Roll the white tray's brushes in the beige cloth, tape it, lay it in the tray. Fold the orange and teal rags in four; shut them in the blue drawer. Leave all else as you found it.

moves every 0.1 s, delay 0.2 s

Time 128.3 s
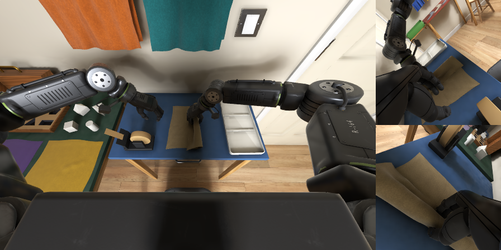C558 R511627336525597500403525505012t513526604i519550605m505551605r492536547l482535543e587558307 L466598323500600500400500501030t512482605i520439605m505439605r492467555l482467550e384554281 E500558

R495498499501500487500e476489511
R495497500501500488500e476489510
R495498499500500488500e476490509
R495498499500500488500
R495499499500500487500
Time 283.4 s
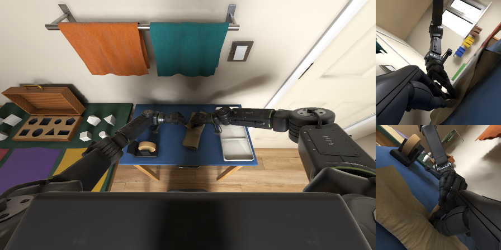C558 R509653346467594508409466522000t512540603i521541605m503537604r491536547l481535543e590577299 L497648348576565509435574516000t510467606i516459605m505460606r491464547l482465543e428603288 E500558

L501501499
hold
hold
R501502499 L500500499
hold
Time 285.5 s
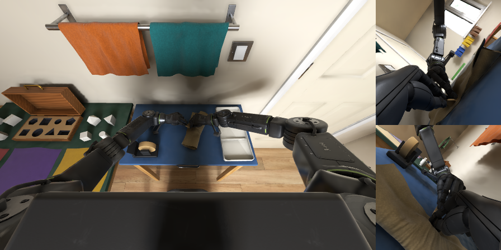C558 R506654346458590510412457521000t512542602i520540605m503536603r491536547l481535543e589584296 L497649348576565509435574516000t510467606i516459605m505460606r491464547l482465543e429604289 E500558

hold
R500500499500500501500
R500499499500500502500
R501497499501500503500
R501496499501500504500
R499496499502500505500
R497497499501500505500
R495500500501500504500
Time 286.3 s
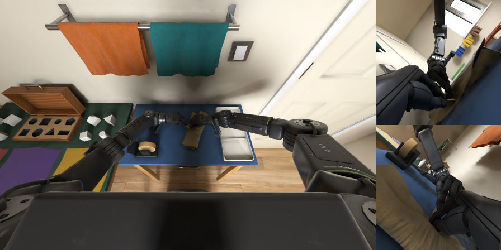C558 R507653346455589511414454521000t512542602i520540605m503536603r491536547l481535543e590586294 L497649348576565509435574516000t510467606i516459605m505460606r491464547l482465543e429603288 E500558

R494502501
R495504500t502509496i497493497m501498498
R497504499t502508496m501497498r500501499
Rt502509496i497493497m501496498
hold
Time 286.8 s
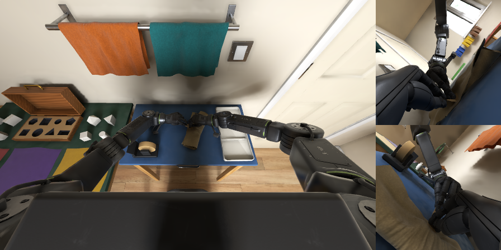C558 R505653347451586512416450520000t513543601i520540605m503536603r491536547l481535543e588588293 L497649348576565509435574516000t510467606i516459605m505460606r491464547l482465543e429604289 E500558

Rm501496497
hold
hold
Rm501496498
hold
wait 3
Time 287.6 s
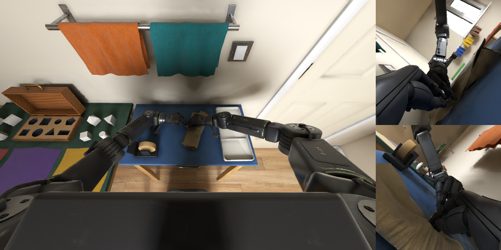C558 R504654347451587512416450520000t512544601i519540605m503535603r491537547l481535543e588589293 L497649348576565509435574516000t510467606i516459605m505460606r491464547l482465543e429604289 E500558

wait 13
R502498499t502506497i498494497m501498498r500499500
R503495498t501488504i502510503m502511504r500498502l501499502 L500498499
R506490498500500499500t500461506i503533504m501531507r500498506l501497503
R507487497500500498500t499447503i502545500m499548505r500498507l500499505 L500497498
R510485497499500497500t499450500i499537498m501547501r500499506l500499503 L500497498
R510484498499501496500t500455494i498532494m501537496l500500502 L501497498i500512495
R511484500498502495500t501454491i496530492m502535494r500500502l500500501 L502499498
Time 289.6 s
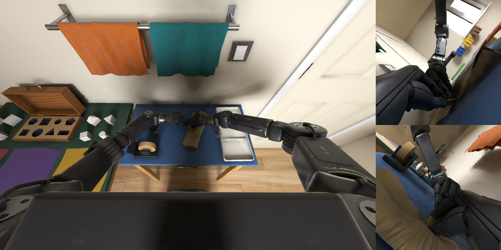C558 R507651346453587512415451520025t513525607i523565609m503560608r492534553l482533546e592585293 L497648348576565509435574516000t510468606i516459605m505461606r491464547l482465543e428603288 E500558

R511486500498502495500t501467488i496522491m503527492l500500501 L503498499
R512486501498502494500t500480491i495518492m504519493l500500501 L503498498
R512486502499503494500t499495497i494513493m504509495l501500501 L502498497i496510495
R512487504499504494500t499505502m503502499l501499502
R510489502498504494500t499509504i495505497m500491505l500500501 L501498498
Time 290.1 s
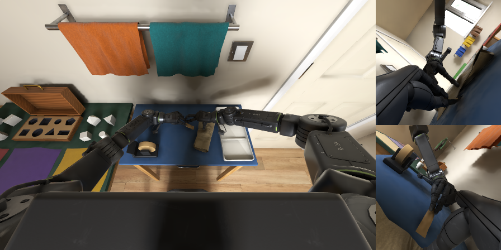C558 R512646346460591511412458523080t514480599i523593603m506602600r492534555l482533548e597575295 L497648348576565509435574516000t513468606i520460605m505463605r491464547l482465543e428603288 E500558

R510491502498504493500t500510505i500495503m498487506l500500501 Lt502477490i497509496m499508495r500499500
R509492502498503493500i501490506 L500497499t501483494i499506497m500505497
R506494502498502493500t500503501i503490505 L500497499t501485495i500506498m500504498
R504496503497502493500i503493503m500497501 L500497499t501485495e498496503
R501497504497501493500 L500497499
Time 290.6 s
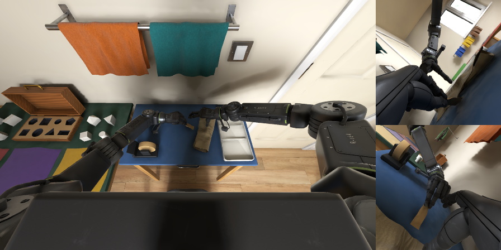C558 R517642347469595510410467529080t513489603i518594602m505591605r492534555l482533550e598565298 L497647348576565509435574516000t513468606i519459605m506462605r492464547l482465543e427603288 E500558

R500498504498501493500 L500497499
R499499505498500493500
R499499505498500492500 L500498498
R499499506497500492500 L500497498
R499499507498500492500
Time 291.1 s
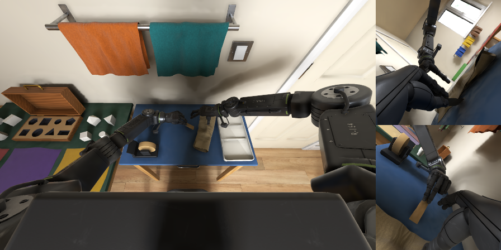C558 R518641349479598507408478532080t513490603i520589604m505589606r492534555l482533550e593557303 L497646348576565509435574516000t514468606i521460605m506462606r492464547l482465543e426603288 E500558

R498499508498500493500 L500497499
R498499508498500493500
R498498508498500494500 L500497499
R498499506498500494500
R499499505
